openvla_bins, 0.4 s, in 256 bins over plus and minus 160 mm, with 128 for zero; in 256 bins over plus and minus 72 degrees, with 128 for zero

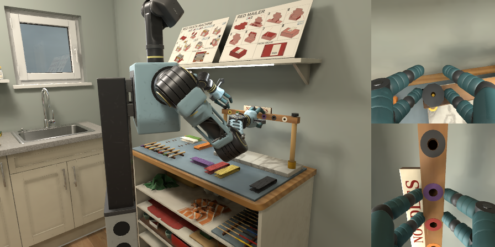R 378 -38 1254, 70 -17 69, 3 98 21, 21, tips 19 -18 131, 19 19 131, -19 19 131, -19 -18 130. L 240 -117 1435, 66 54 52, 53 16 -83, 23, tips 19 20 131, 19 -19 130, -19 -22 131, -19 23 131. Base. Camera 1368, -2 -98 -20

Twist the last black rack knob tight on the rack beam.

128 128 128 128 128 128 14 128 128 128 128 128 128 128 128 128 128 128 128 128 129 124 129 184 140 0 128 109 118 128 157 111 128 160 110 128 95 111 128 128 128
